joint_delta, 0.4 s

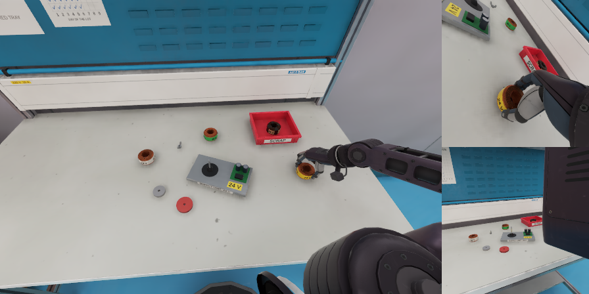R joints 93 109 -122 106 90 -26 -16, 313 -472 23, 0 0 -100, 99 12 0, 47, tips 14 13 105, 19 73 107, 4 72 105, -8 34 51, -18 33 46. Torso joints 638. Base. Head -28 48. Camera 119 -41 557, 59 -31 -74, -47 -88 0

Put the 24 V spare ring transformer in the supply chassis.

R500504509503501491499485t501534489i500489501m500475493r500500498l500501498 B500500500
